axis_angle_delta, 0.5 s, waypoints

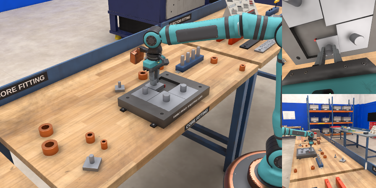R 645 245 930, 0 -1 -100, 2 100 -1, 23. Camera -150 1231 1619, 57 -64 -51, -75 -66 -2

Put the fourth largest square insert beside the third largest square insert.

position: 0.0 0.0 -0.8; rotation: 0.90 -0.44 -0.02 0.3; gripper: 0.1
